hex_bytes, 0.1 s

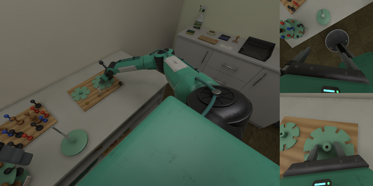R -305 659 676, -60 76 25, 38 0 92, 54. L -286 257 32, 0 100 0, 99 0 14, 110. Base. Camera 687, 0 78 63, 100 0 0

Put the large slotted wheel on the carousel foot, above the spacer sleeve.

800800800800800800CD6800800800800800800000800800800
